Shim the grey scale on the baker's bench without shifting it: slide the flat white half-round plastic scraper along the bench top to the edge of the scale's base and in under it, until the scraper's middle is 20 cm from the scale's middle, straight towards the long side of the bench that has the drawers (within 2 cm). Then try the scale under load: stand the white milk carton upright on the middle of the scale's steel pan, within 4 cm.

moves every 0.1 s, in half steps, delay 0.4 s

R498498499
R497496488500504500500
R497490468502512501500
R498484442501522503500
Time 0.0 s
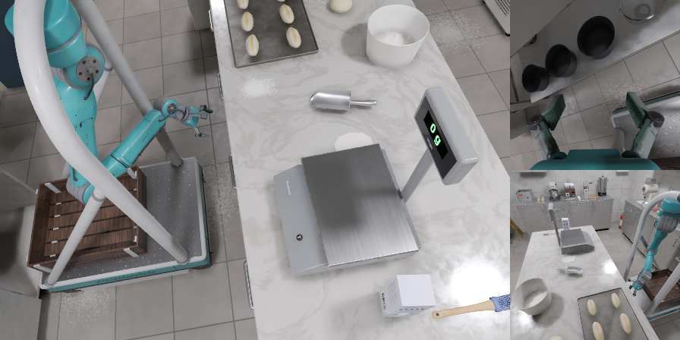C561 R419815481552583520481534408096

R498478418501532503500
R500474403499540502500
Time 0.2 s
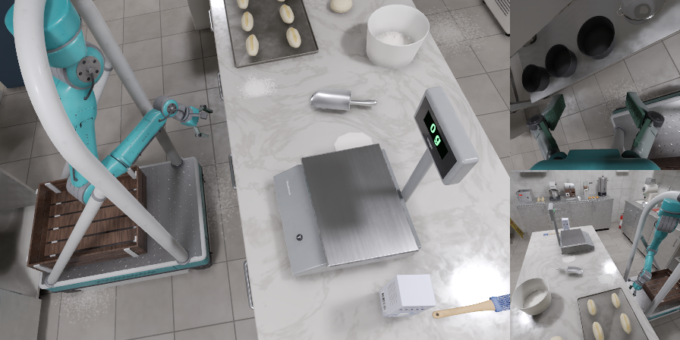C561 R419815480552583519480534408096

R501472400496544498500
R502474402495544496500
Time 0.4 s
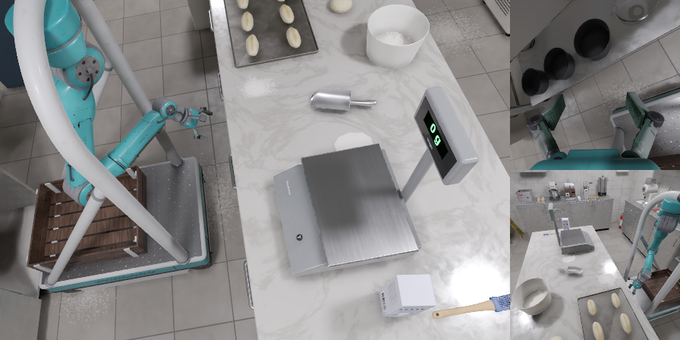C561 R419813474552584516472534410096

R503474405495544496500
R504472408494544495500
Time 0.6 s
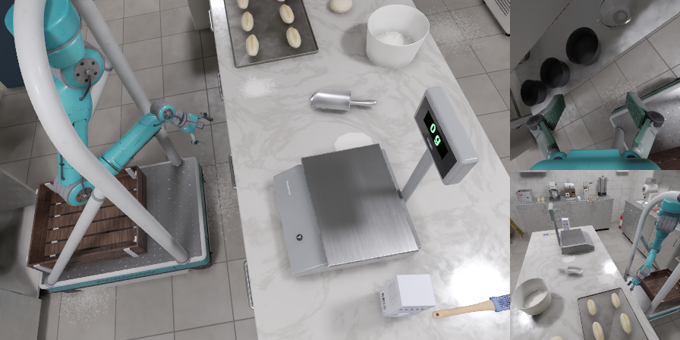C561 R419811463553584508459534415096

R504472409492544494500
R503474411492544494500
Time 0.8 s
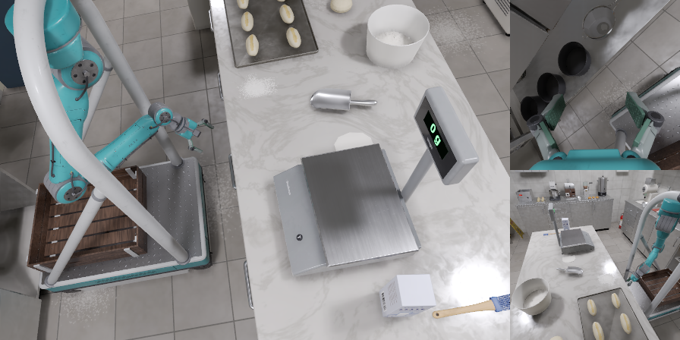C561 R419808452555584498446534423096

R501472415492544494500
R500470417491544491500
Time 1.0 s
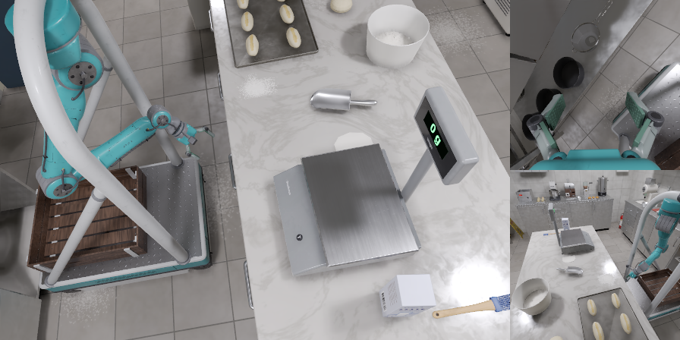C561 R420804440555582485432533435096

R501470419491542491500
R501468419491542491500
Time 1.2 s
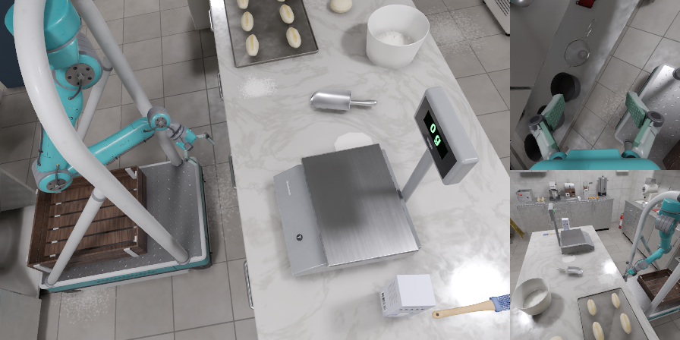C561 R420802433553581477425533443096

R502466422492544490500
R505464426490544489500
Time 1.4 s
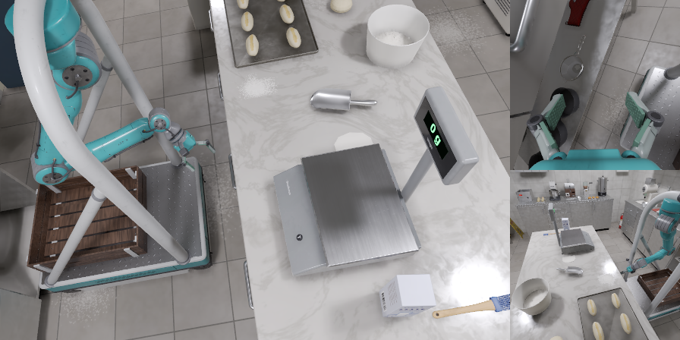C561 R421799423551579466417534455096

R507460426491542487500
R511456428493542486500
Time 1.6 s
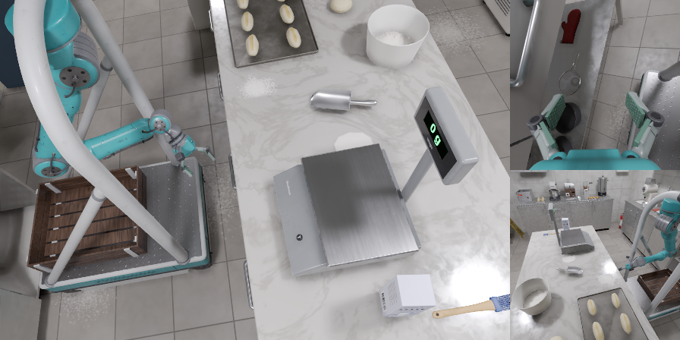C561 R421796415547577457412535467096

R514452430494542484500
R522446431495540482500
